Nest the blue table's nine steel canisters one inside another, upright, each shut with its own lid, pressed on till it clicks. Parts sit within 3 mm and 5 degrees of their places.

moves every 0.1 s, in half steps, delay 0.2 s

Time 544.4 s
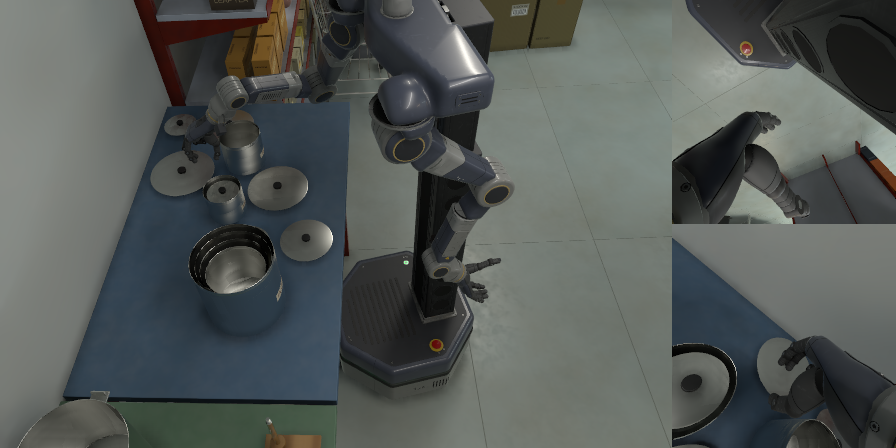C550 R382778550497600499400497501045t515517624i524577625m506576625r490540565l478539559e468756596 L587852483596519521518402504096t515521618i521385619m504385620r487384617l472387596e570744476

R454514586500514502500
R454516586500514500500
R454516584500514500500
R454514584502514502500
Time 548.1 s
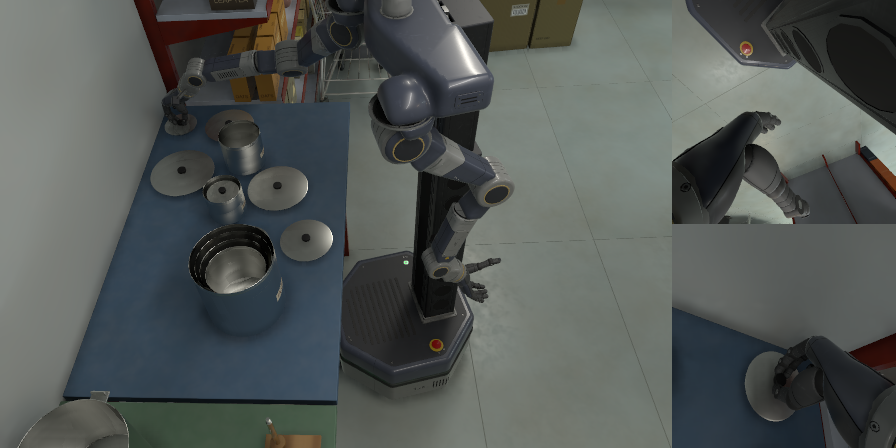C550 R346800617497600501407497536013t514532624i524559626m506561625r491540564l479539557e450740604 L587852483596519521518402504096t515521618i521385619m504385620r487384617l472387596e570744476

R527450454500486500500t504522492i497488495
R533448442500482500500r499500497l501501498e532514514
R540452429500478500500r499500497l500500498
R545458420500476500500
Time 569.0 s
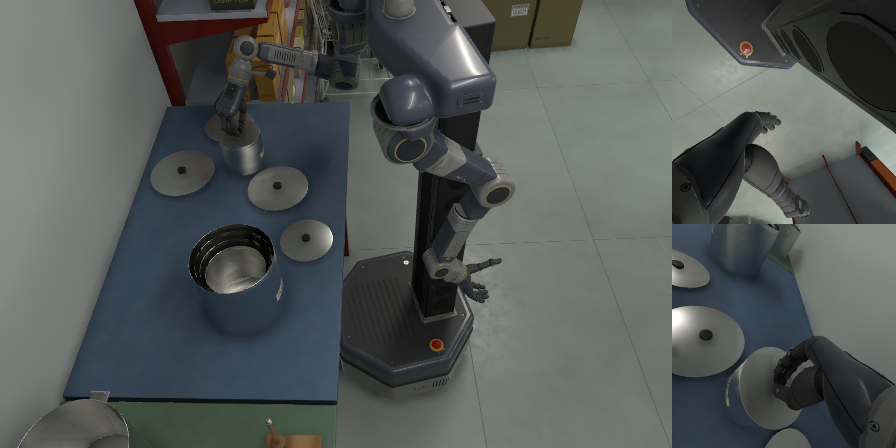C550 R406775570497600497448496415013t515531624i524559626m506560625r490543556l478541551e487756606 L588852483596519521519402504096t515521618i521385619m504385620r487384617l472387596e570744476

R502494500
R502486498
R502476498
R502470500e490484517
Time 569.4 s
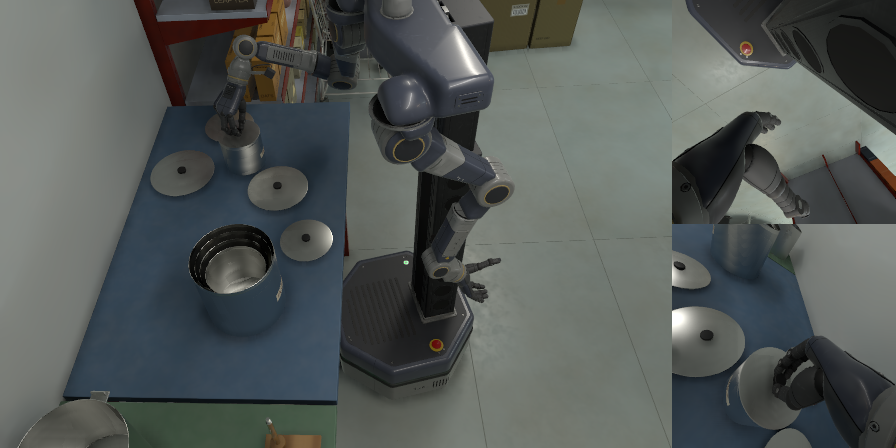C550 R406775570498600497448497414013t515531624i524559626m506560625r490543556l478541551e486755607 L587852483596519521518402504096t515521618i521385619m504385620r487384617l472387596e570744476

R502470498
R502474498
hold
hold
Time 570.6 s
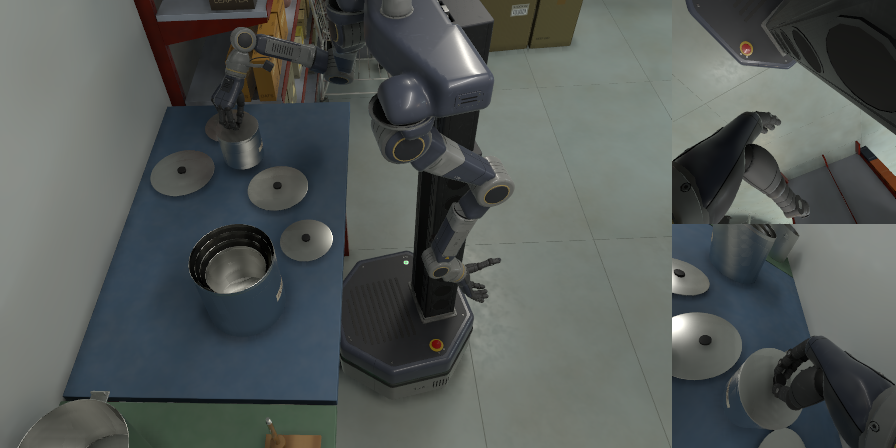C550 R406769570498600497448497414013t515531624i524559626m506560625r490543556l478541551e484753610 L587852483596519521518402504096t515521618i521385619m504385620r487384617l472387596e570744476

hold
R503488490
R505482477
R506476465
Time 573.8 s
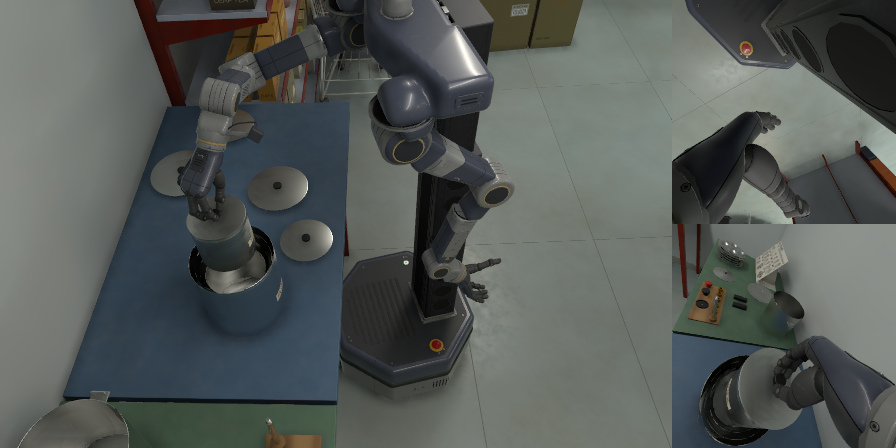C550 R418722440501600493448495415012t514532624i525558626m506560625r490543556l478541551e427706538 L587852483596519521518402504096t515521618i521385619m504385620r487384617l472387596e570744476

R502496500498500500500t505530488i496483493m500486493
hold
hold
hold
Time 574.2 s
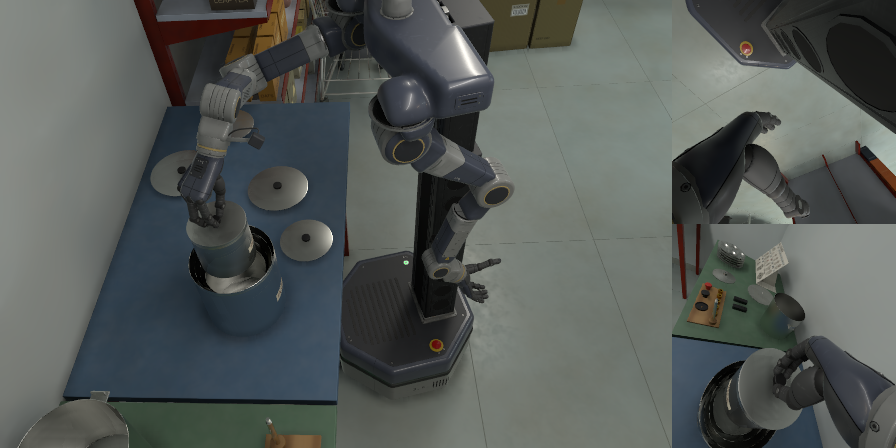C550 R418722439501600492448494415013t515531624i526558626m507560625r490543556l478541551e428706537 L587852483596519521518402504096t515521618i521385619m504385620r487384617l472387596e570744476

hold
R503494506
hold
R503494506t505531487
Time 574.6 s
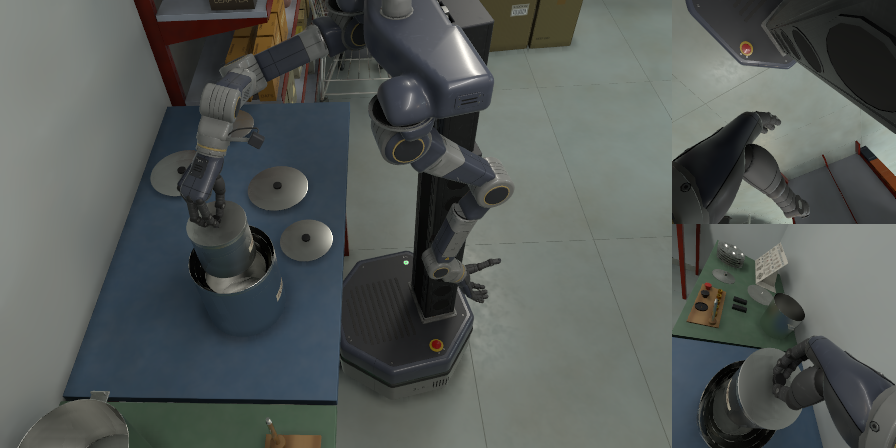C550 R418722439501600492448494415013t515531624i526558626m507560625r490543556l478541551e427706537 L587852483596519521518402504096t515521618i521385619m504385620r487384617l472387596e570744476

hold
hold
hold
R506498503500500502500
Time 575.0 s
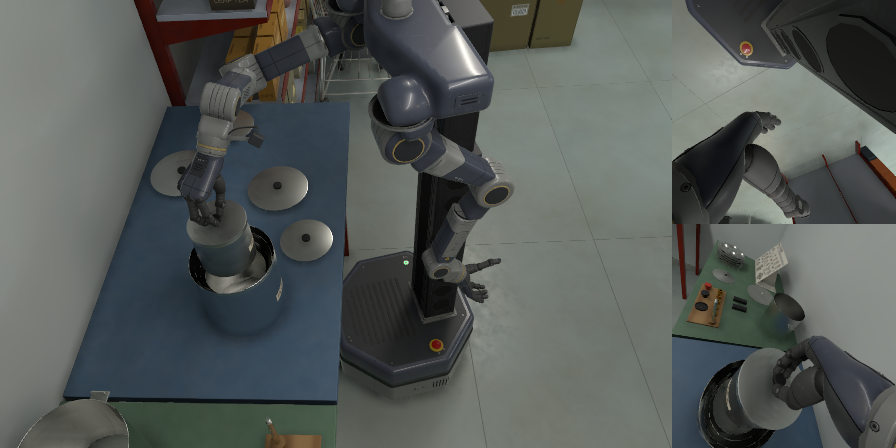C550 R418722440501600492448494415013t515531624i526558626m507560625r490543556l478541551e427706537 L587852483596519521518402504096t515521618i521385619m504385620r487384617l472387596e570744476

R509502505502500504500
R507510505t506531487
R504516503
R500526504
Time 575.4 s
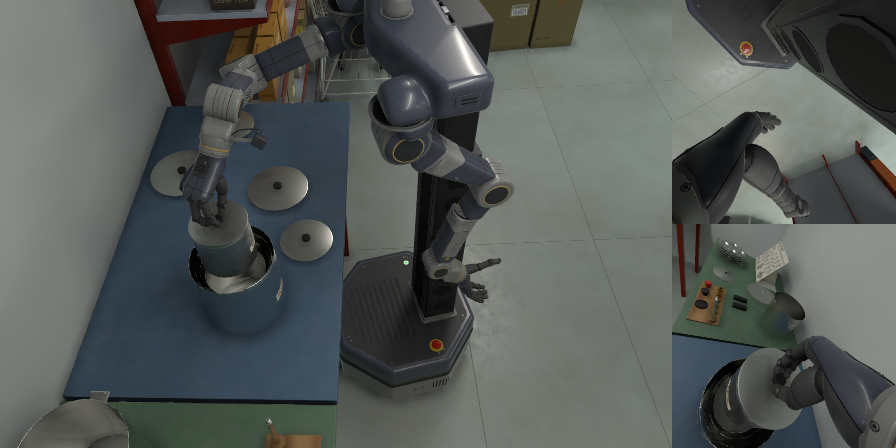C550 R419724440500600493448494415013t515531624i526558626m507560625r490543556l478541551e428707537 L587852483596519521518402504096t515521618i521385619m504385620r487384617l472387596e570744476

R500536504
R502554502
R502570502e506538515
R502578504e506540517
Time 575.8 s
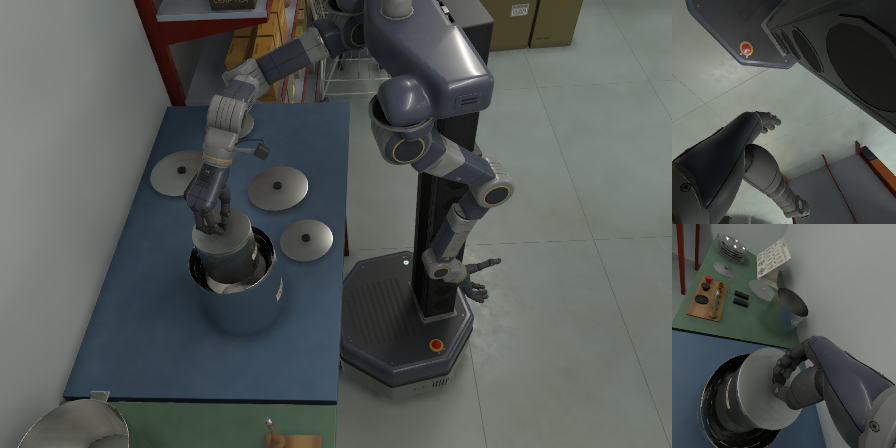C550 R419733440500600493448494415013t516531624i526558626m507560625r490543556l478541551e428712539 L587852483596519521518402504096t515521618i521385619m504385620r487384617l472387596e570744476

R502580504e510544517
R502580504e512542515
R502578502e514538512
R502568502e513534510
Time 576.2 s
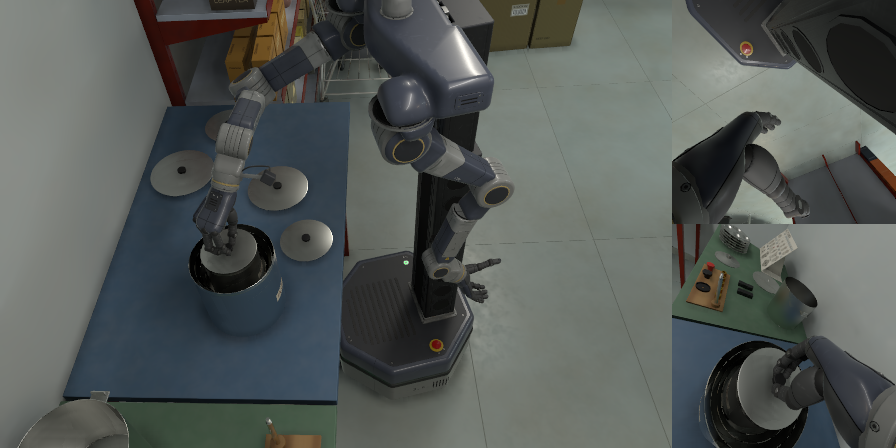C550 R419755440500600494448494415013t516531624i526558626m507560625r490543556l478541551e431722542 L587852483596519521518402504096t515521618i521385619m504385620r487384617l472387596e570744476

R502554502e511526509
R500542504e509520507
R502532504e507514505
R502520504e504510503
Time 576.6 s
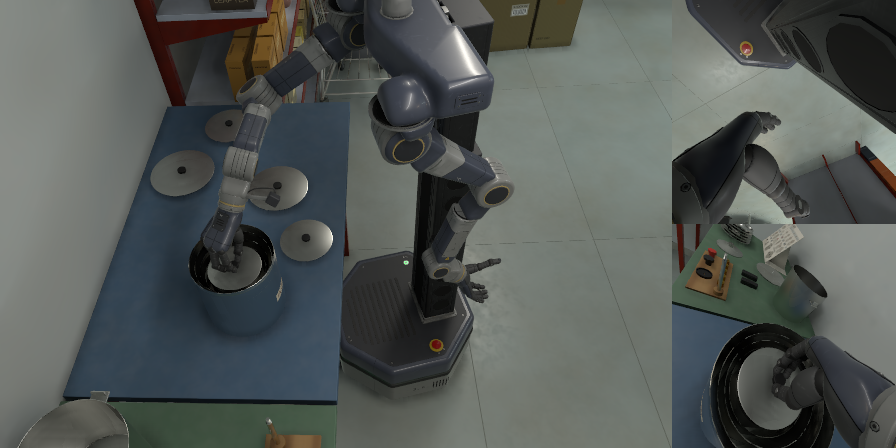C550 R419767440500600493448494415013t516531624i526558626m507560625r490543556l478541551e433728544 L587852483596519521518402504096t515521618i521385619m504385620r487384617l472387596e570744476

R500510504e502506502
R500506504e500502502
R502504504
hold
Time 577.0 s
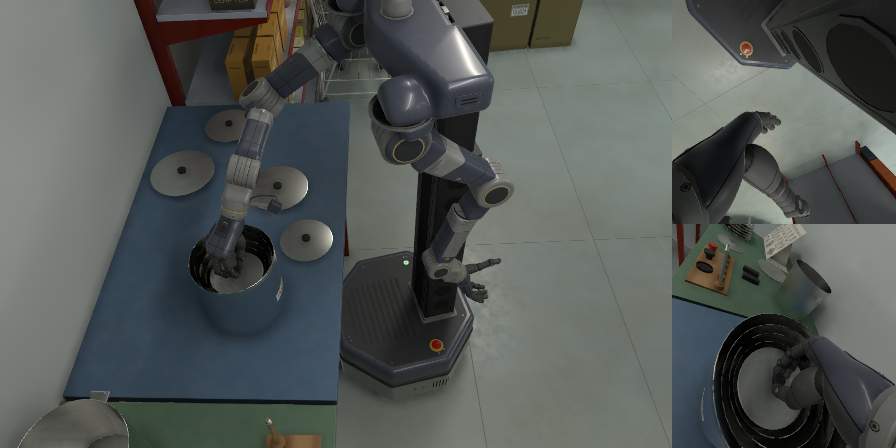C550 R419771440500600493448494415013t516531624i526558626m507560625r490543556l478541551e434730545 L587852483596519521518402504096t515521618i521385619m504385620r487384617l472387596e570744476

hold
R502502502t505524491i496487495m499489495
Rt502508498i498495499m499496499
Rt500499500i500501500m500501500
Rt500498500i500502500m500502500
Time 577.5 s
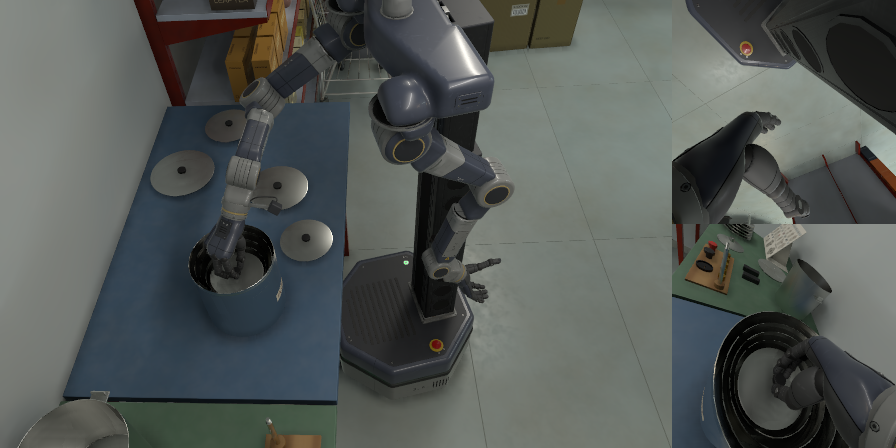C550 R419771440500600493448494415014t516530625i526559627m507560626r490543556l478541551e434730545 L587852483596519521518402504096t515521618i521385619m504385620r487384617l472387596e570744476

R502500502t500497500i500503500m501503500
R502496502t500496500i500504500m500504500
R502476502t500489500i499514499m500513500r500498503l500500503
R502450502t499488500i499516499m499514500r500497504l500499503
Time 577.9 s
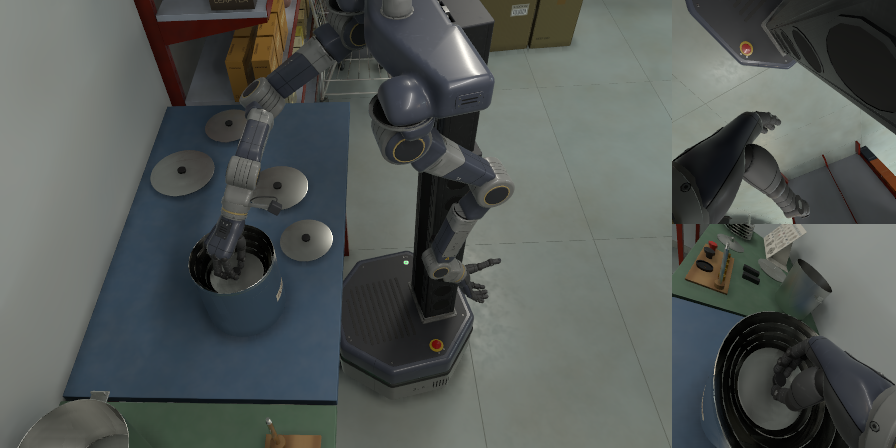C550 R419771440500600493448494415022t516526625i526563626m507564626r490543556l478541551e434730545 L587852483596519521518402504096t515521618i521385619m504385620r487384617l472387596e570744476

R500424504t499491500i498512499r500499505l501498506
R505408505t499497500m499504500r500499503l500499504e481458492
R517418520l500500503e480466504
R531442541r500500502l500500502
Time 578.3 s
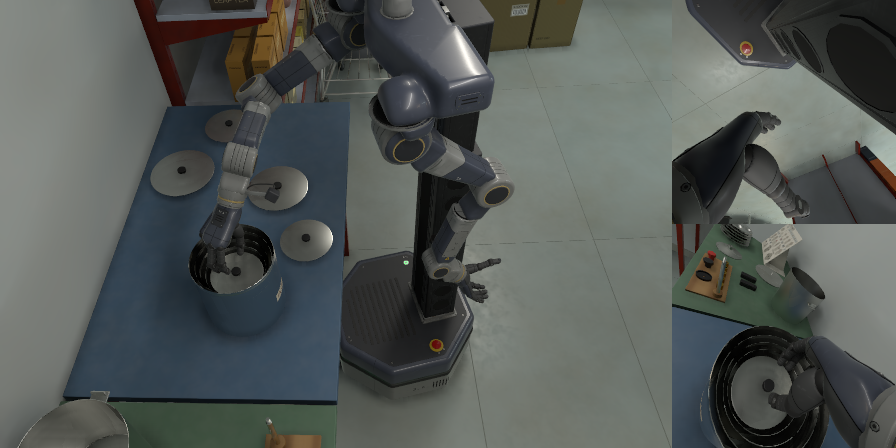C550 R420753441500600493448494415045t515517625i524577625m506577626r490541561l478540556e431724543 L587852483596519521518402504096t515521618i521385619m504385620r487384617l472387596e570744476

R546472563502500500500r500500502
R558496580r500500502l501500502
R563508585502500502500r500500502
R565514585504500501500r500500502e505528556
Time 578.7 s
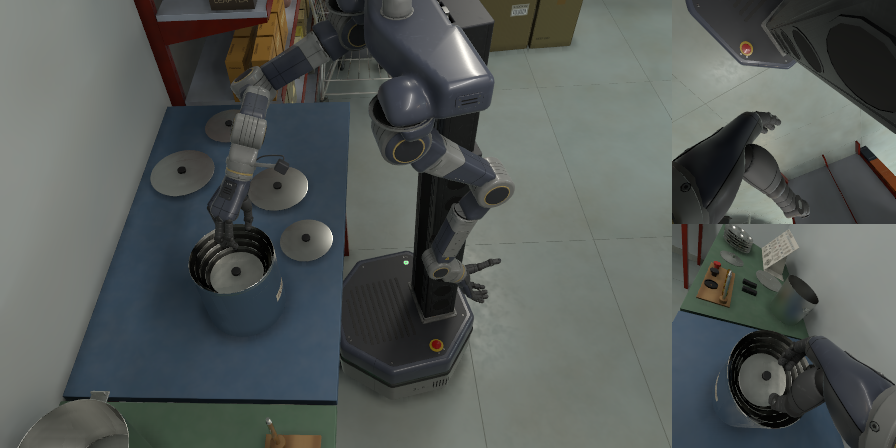C550 R431749455499600494448494415045t515517625i524577625m506577626r490540564l478540558e429726552 L587852483596519521518402504096t515521618i521385619m504385620r487384617l472387596e570744476

R560530577r500500502l500499501e511530555
R553548568
R546568559504500500500
R538582550
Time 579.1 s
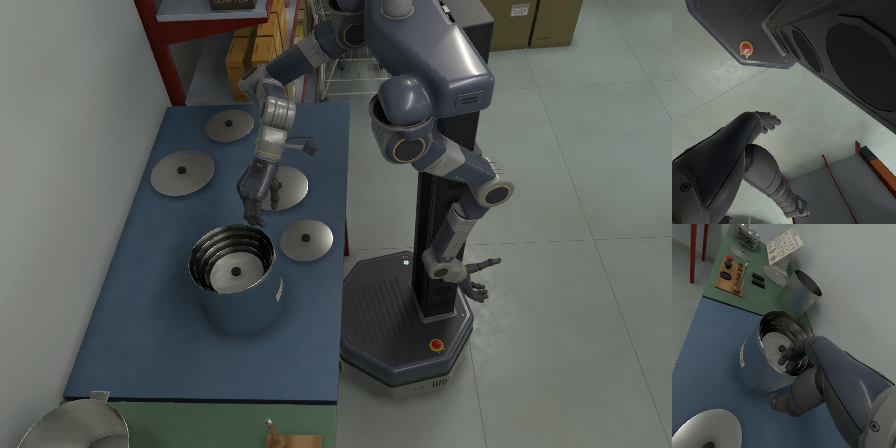C550 R442755470499600495448495415045t515517625i524577625m506577626r490540566l478539560e433734564 L587852483596519521518402504096t515521618i521385619m504385620r487384617l472387596e570744476

R534588544e544548559
R531590542e544540559
R531592541e547536559
R531588539502500502500e545528553
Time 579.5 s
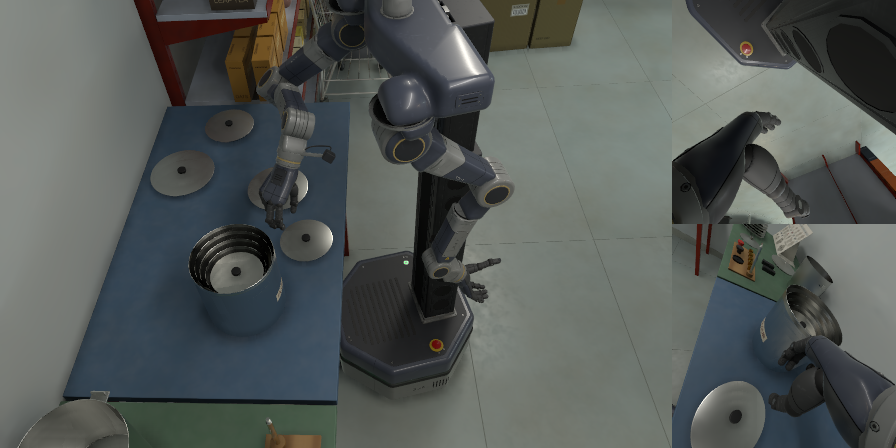C550 R450777481499600496448496415045t515517625i524577625m506577626r490540566l478539560e443745578 L587852483596519521519402504096t515521618i521385619m504385620r487384617l472387596e570744476

R526570531
R519550522
R512526513
hold
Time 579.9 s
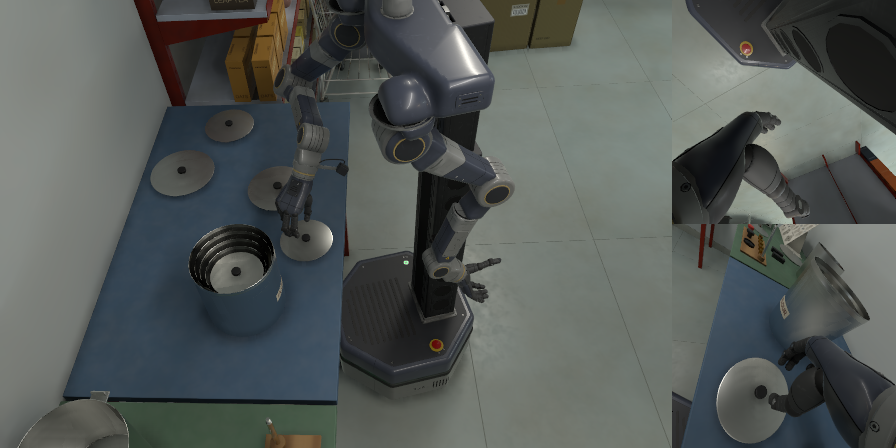C550 R455790487498600497448496415045t515517625i524577625m506577626r490540566l478539560e451749587 L588852483596519521519402504096t515521618i521385619m504385620r487384617l472387596e570744476

hold
hold
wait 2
R498500498
R496502499
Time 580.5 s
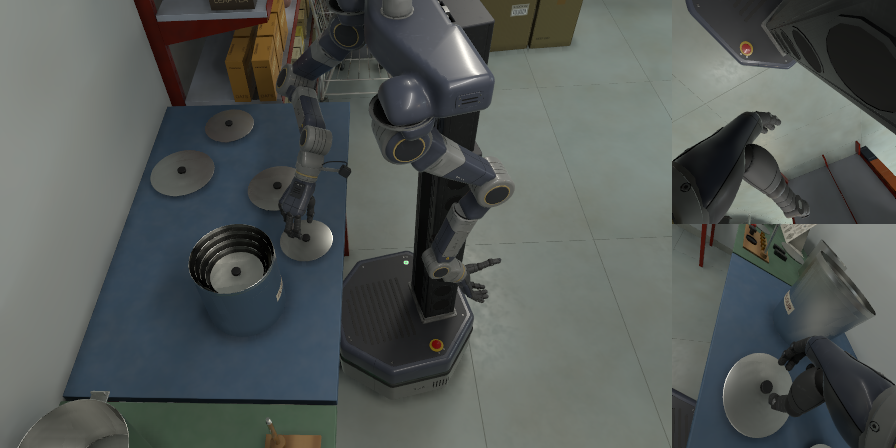C550 R456791487498600497448496415045t515517625i524577625m506577626r490540566l478539560e451750587 L587852483596519521518402504096t515521618i521385619m504385620r487384617l472387596e570744476

hold
hold
hold
R504520503t500506500i500495500m500494500
R507542507
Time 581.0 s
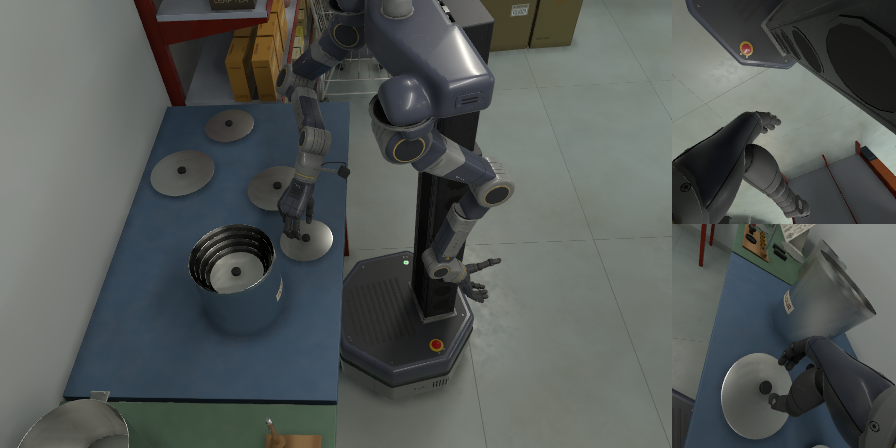C550 R455791487498600497448496415045t515517625i524577625m506577626r490540566l478539560e451749587 L587852483596519521518402504096t515521618i521385619m504385620r487384617l472387596e570744476

R505544505t500506500i500495500m500494500
R502536502t500505500i500495500m500494500
R502526500t500505500i500495500m500494500
R502516500t500505500i500495500m500494500
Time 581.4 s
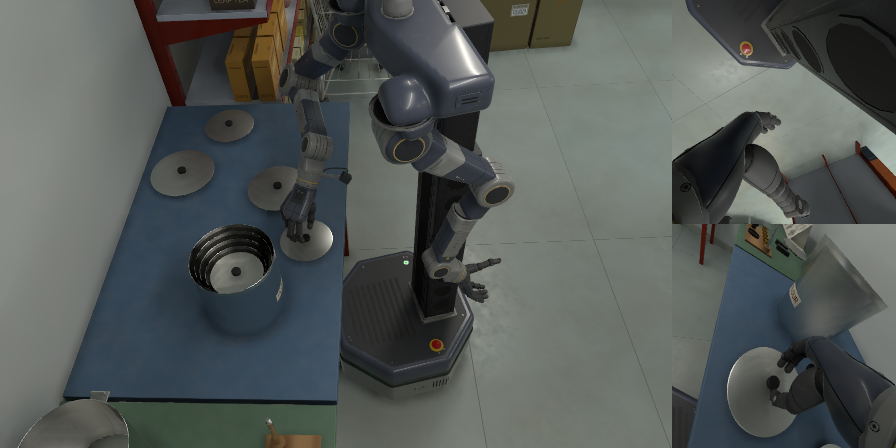C550 R456800488498600497448496415032t515523625i524571625m506570626r490540566l478539560e454751589 L587852483596519521519402504096t515521618i521385619m504385620r487384617l472387596e570744476

R500508502t500506500i500495500m500494500
R500502502t500506500i500495500m500494500
Ri500495500m500494500
Rt500507499i500495500m500499499
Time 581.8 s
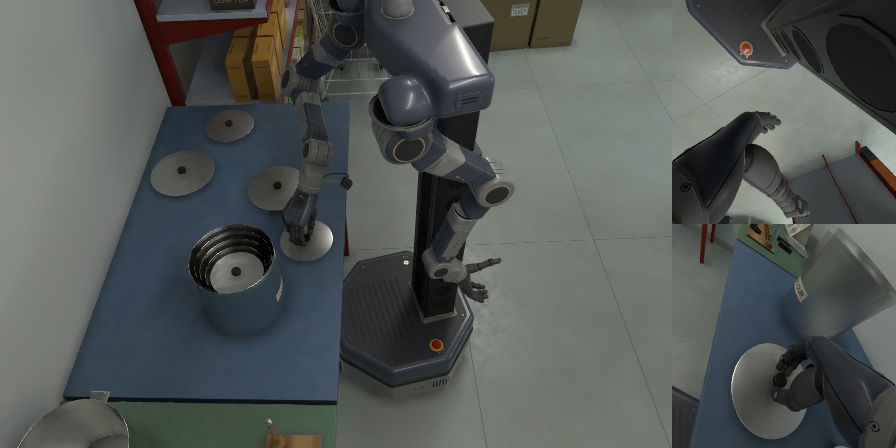C550 R456802488498600497448496415020t515528625i524564625m506563626r490540566l478539560e454751589 L588852483596519521518402504096t515521618i521385619m504385620r487384617l472387596e570744476

Rt500502499i500495500
Rt500505499i500499500m500497499
Rt501513497i499496499m500492498r500500499l501500499
Rt502521494i498493497m500489496r500500497l501500497
R500500500t502525491i498490496m499487494
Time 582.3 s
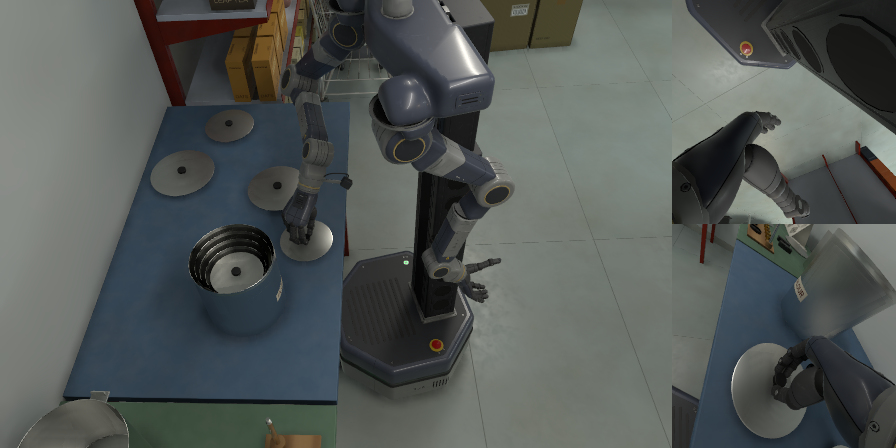C550 R456802488498600497448496415017t515529625i524561626m506562626r490540566l479539560e454751589 L587852483596519521519402504096t515521618i521385619m504385620r487384617l472387596e570744476

R498486498r500500497l501500497
R495468495i498490496r500500497l501500497
R495448493i498489496m500487494
R493432489r500500497l500500498e478490483
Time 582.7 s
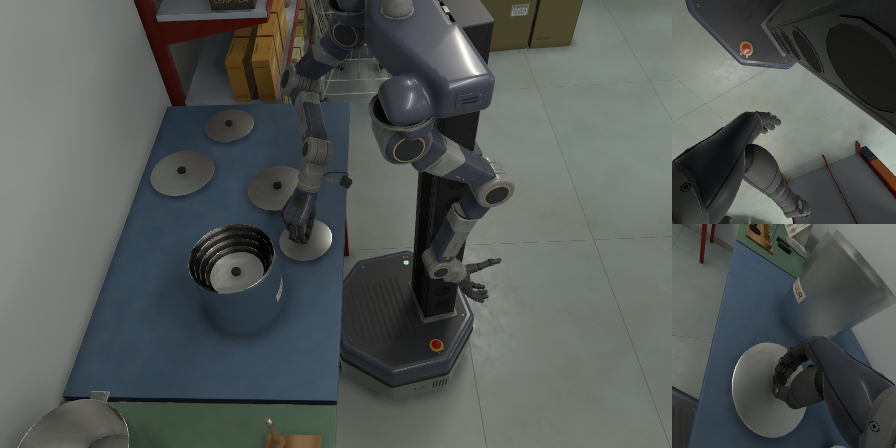C550 R455798487498600497448496415014t515532625i524561625m505561626r490540561l479539555e453751589 L587852483596519521518402504096t515521618i521385619m504385620r487384617l472387596e570744476

R490414485r500501497l500500498e470486471
R488402481e467484460
R485396480e460478453
R483396478r500501498l500501499e455468445
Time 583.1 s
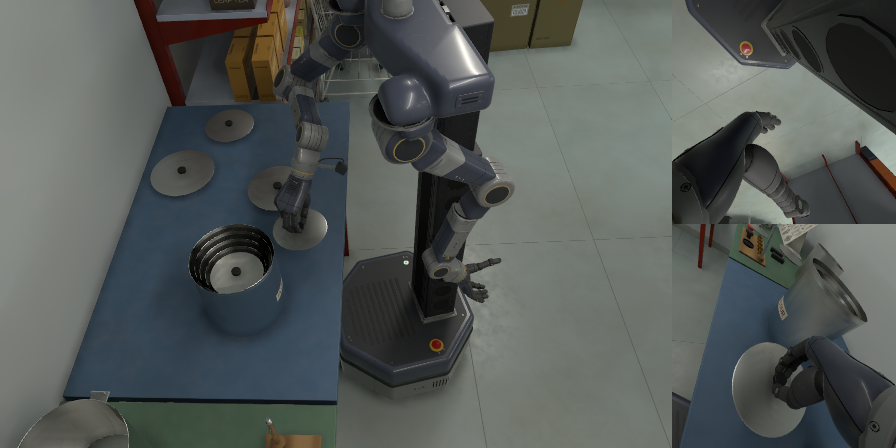C550 R453778484498600497448496415015t515532625i524561625m506561626r490541558l479539553e447748583 L587852483596519521518402504096t515521618i521385619m504385620r487384617l472387596e570744476

R483396478e453460441
R481400476e453452441
R476410469t501523492r499501499l500501499e456450441
R469426459e465450444
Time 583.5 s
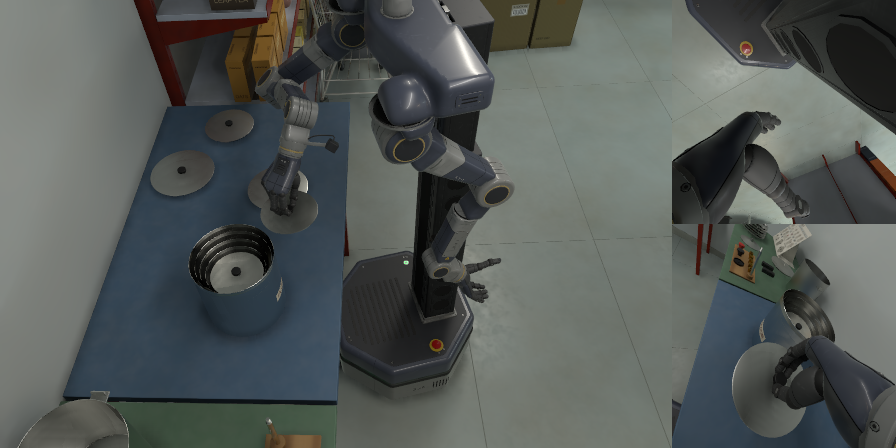C550 R449758479498600497448497415015t515532625i524561625m506561626r490542557l479540552e437739570 L587852483596519521518402504096t515521618i521385619m504385620r487384617l472387596e570744476

R461446448e472454451
R452464437
R445486428
R438502423
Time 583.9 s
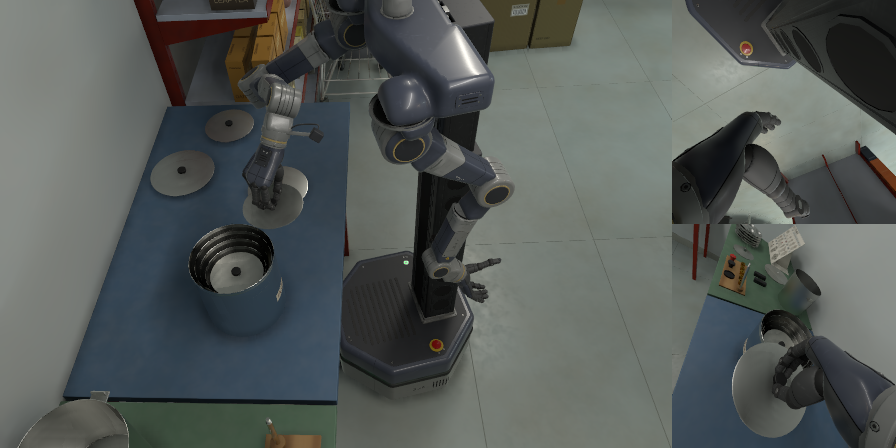C550 R438745465498600498448497415015t515531625i524561625m506561626r490542556l478541551e430729558 L587852483596519521518402504096t515521618i521385619m504385620r487384617l472387596e570744476

R436510419
R436514419498500500500
R443514430e503476457
R453510443
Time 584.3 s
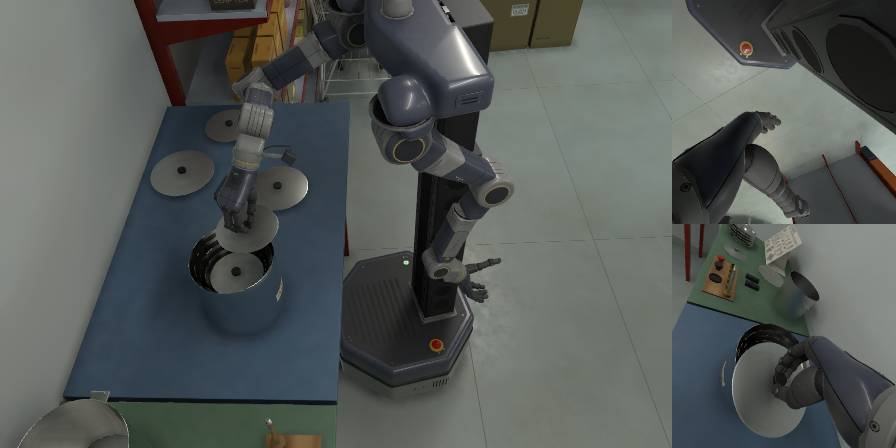C550 R425747450499600498448498414015t515531625i524561625m506561626r490542556l478541551e430724546 L587852483596519521518402504096t515521618i521385619m504385620r487384617l472387596e570744476

R465508460
R477506475
R488504487
hold
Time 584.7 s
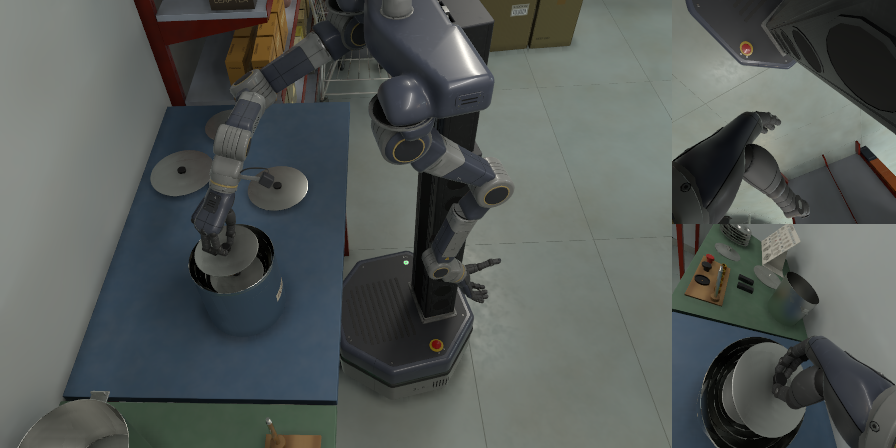C550 R417749439499600498448497414015t515531625i524561625m506561626r490542556l478541551e431720539 L587852483596519521518402504096t515521618i521385619m504385620r487384617l472387596e570744476

hold
hold
hold
hold
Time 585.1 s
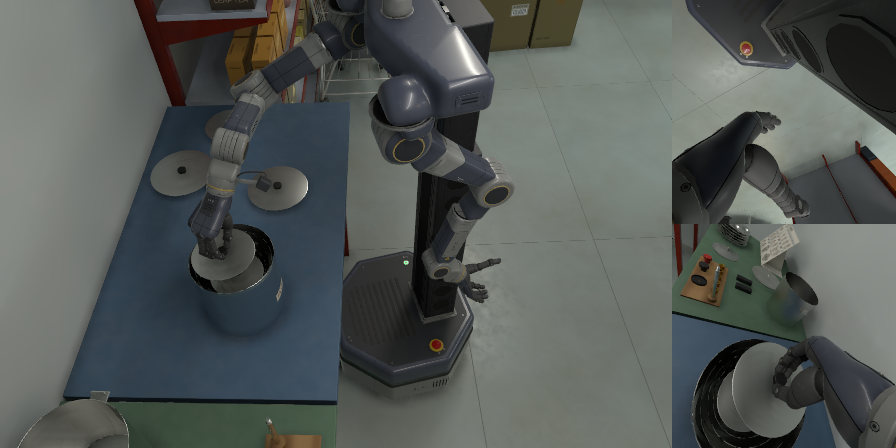C550 R416749439498600497448497414015t515531625i524561625m506561626r490542556l478541551e431720539 L587852483596519521518402504096t515521618i521385619m504385620r487384617l472387596e570744476

R502498504
hold
R502498504
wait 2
R511500505
R519502508
R517508508
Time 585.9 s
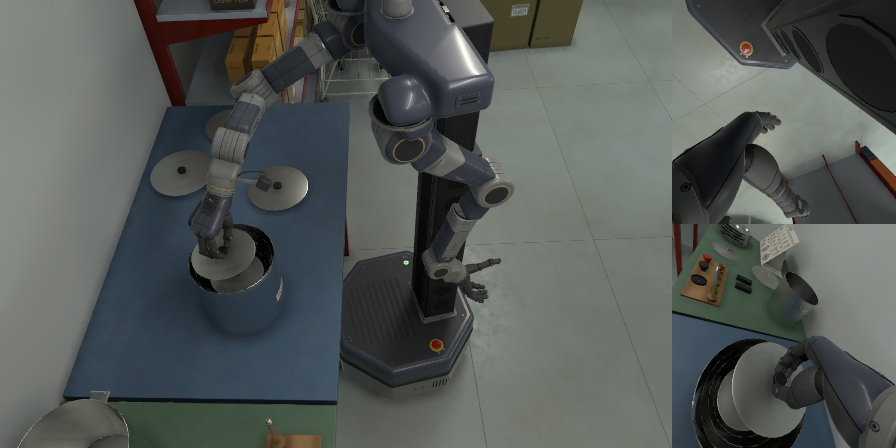C550 R417749439499600497448497414015t515531625i524561625m506561626r490542556l478541551e431720539 L587852483596519521518402504096t515521618i521385619m504385620r487384617l472387596e570744476

R511514505
R506528503t500523492m500487495r500501499l500501499
R504542501
R500548502
